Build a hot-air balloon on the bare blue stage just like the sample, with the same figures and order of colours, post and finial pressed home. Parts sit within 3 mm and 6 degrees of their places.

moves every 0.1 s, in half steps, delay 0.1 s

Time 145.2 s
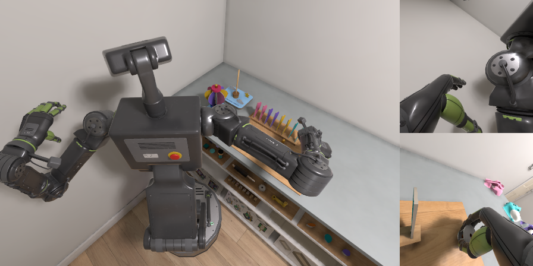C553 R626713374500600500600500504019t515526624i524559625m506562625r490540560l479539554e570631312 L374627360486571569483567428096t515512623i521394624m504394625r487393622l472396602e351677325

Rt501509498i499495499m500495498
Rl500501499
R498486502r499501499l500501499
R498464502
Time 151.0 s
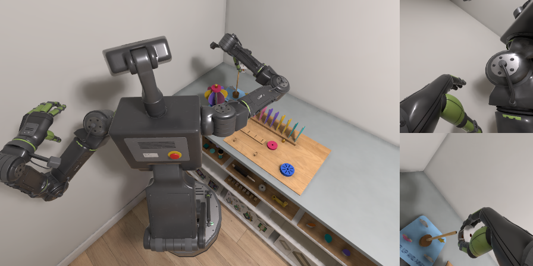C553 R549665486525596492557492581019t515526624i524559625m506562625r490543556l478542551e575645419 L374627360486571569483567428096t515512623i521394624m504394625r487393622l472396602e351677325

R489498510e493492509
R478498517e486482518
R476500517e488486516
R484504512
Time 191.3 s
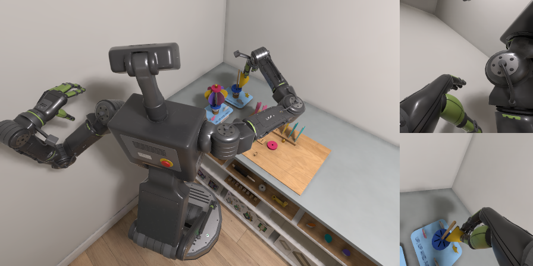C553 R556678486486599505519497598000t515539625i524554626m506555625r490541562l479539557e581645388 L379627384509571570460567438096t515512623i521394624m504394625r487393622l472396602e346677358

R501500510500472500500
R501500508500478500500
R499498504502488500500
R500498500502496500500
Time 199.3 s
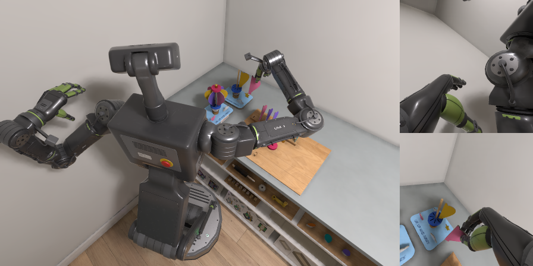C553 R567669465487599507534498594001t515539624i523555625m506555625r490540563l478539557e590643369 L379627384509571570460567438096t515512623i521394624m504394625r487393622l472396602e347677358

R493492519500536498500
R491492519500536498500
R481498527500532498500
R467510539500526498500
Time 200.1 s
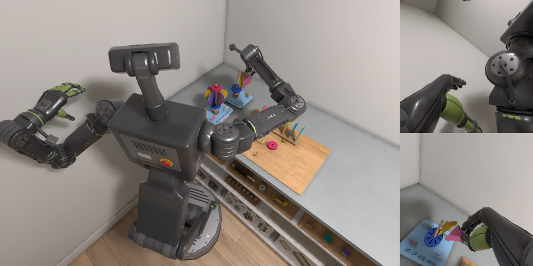C553 R557671477493599511567497574001t515539624i523555625m506555625r490540563l478539557e581643388 L379627384509571570460567437096t515512623i521394624m504394625r487393622l472396602e347677358

Re500496500
R502500498500500500500
hold
hold
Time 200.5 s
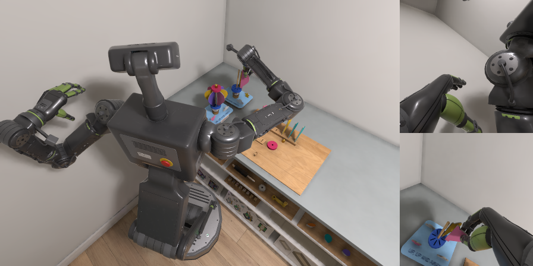C553 R556672479493599511567496574001t515539624i523555625m506555625r490540563l478539557e580643390 L379627384509571570460567438096t515512623i521394624m504394625r487393622l472396602e347677359

hold
hold
R493506509498498502500
R488510516497496505500
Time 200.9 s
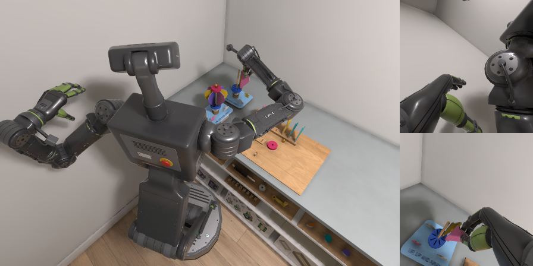C553 R556672479493599511567497574001t515539624i523555625m506555625r490540563l478539557e580643390 L379627384509571570460567438096t515512623i521394624m504394625r487393622l472396602e347677358

R491508511498496502500
hold
hold
hold
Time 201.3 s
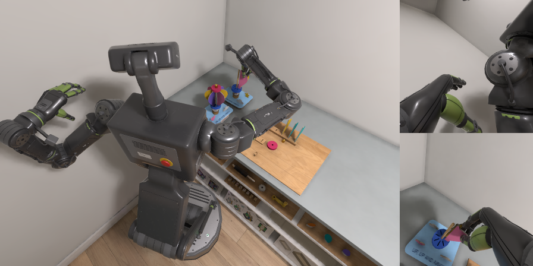C553 R554674481491599509566499575001t515539624i523555625m506555625r490540563l478539557e578643392 L379627384509571570460567437096t515512623i521394624m504394625r487393622l472396602e347677358

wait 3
R500500500
hold
R500500500
R500500502
R500502502
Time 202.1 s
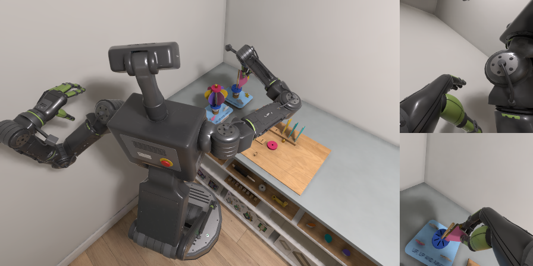C553 R554674481491599510566499575001t515539624i523555625m506555625r490540563l478539557e578644392 L379627384509571570460567438096t515512623i521394624m504394625r487393622l472396602e347677358

R502504500
R502504498
R502504498
hold
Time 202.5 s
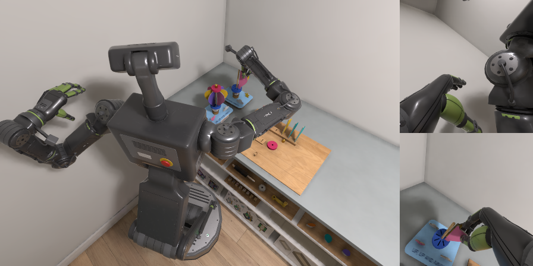C553 R554675481491599510566499575001t515539624i523555625m506555625r490540563l478539557e578644392 L379627384509571570460567438096t515512623i521394624m504394625r487393622l472396602e347677358

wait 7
R502500500
hold
hold
hold
R502508498
R502516500500498500500
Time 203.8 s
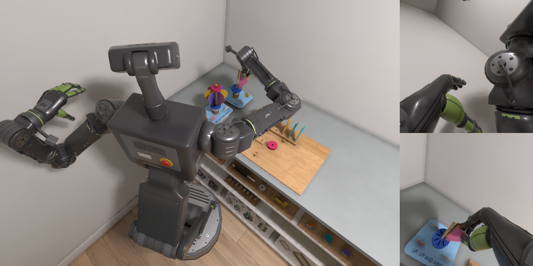C553 R554675481491599510566498575001t515539624i523555625m506555625r490540563l478539557e578644391 L379627384509571570460567438096t515512623i521394624m504394625r487393622l472396602e347677358

R502514502500490500500
R505506505500482500500
R507500507500474500500
R509498509500468500500
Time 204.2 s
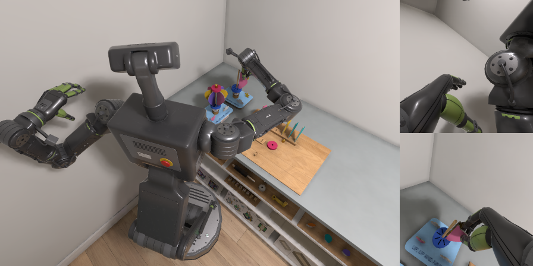C553 R554678482490599509558499581001t515539624i523555625m506554625r490540563l478539557e579646390 L379627384509571570460567438096t515512623i521394624m504394625r487393622l472396602e347677358

R508498511500466500500
R506498511502464500500
R506498511502464500500
R508500511500466500500
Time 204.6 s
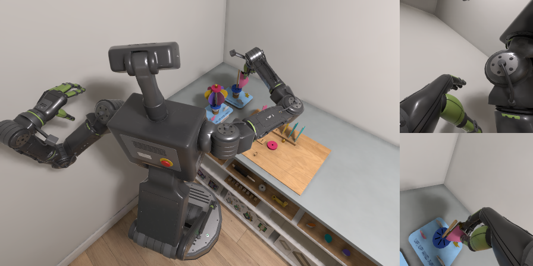C553 R556678484489599506535498594001t515539624i523555625m506554625r490540563l478539557e580646388 L379627384509571570460567438096t515512623i521394624m504394625r487393622l472396602e347677358

R504498512500466500500
R502498512500466500500
R502498512500466500500
R502500512500466500500
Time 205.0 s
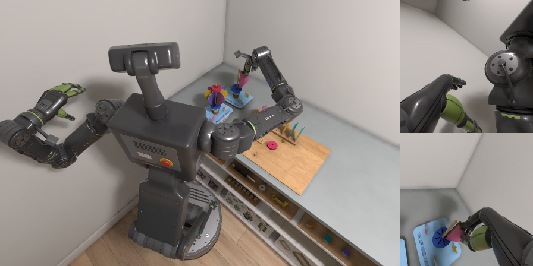C553 R556678486487599502510499599001t515539624i523555625m506554625r490540563l478539557e580646389 L379627384509571570460567438096t515512623i521394624m504394625r487393622l472396602e347677359

R501500510502472500500e494496513
R501500508502478500500e495492511
R501498504500488500500e495496509
R500498500500496500500
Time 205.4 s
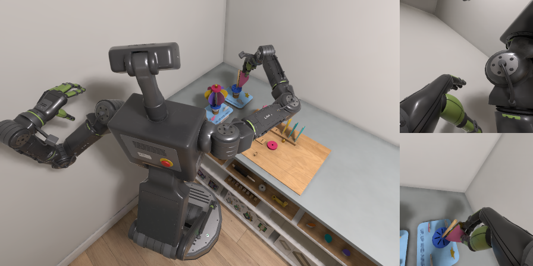C553 R556678488487599500491499600001t515539624i523555625m506554625r490540563l478539557e578646391 L379627384509571570460567437096t515512623i521394624m504394625r487393622l472396602e347677358

hold
R500498500
R500498500t499502499l500501499
Rt500501500i500499500l500500499
Rt500499500i500501500m500501500l500500501
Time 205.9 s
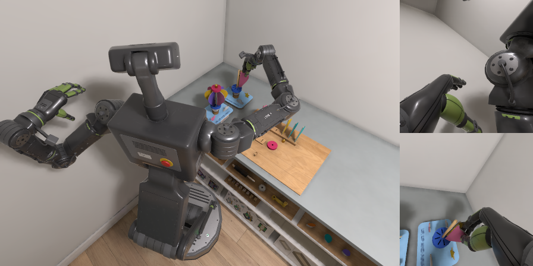C553 R556678489487599500490499600001t515539624i523555625m506554625r490540563l478540557e578646392 L379627384509571570460567438096t515512623i521394624m504394625r487393622l472396602e347677358

Rt500497500i500504500m500504500l500499501
Rt500496500i500505500m500504500
Ri500503500m500504500r500500501
Rr500500502l501500501
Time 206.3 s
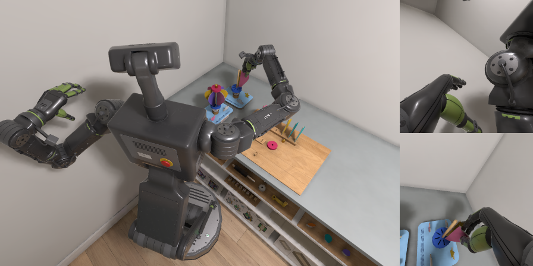C553 R556678489487599500490499600008t514536624i524559625m506558625r490540563l478539558e578646392 L379627384509571570460567438096t515512623i521394624m504394625r487393622l472396602e347677358

hold
Rr500500502l501500501
Rl500500501
Ri500501500
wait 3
R504474499
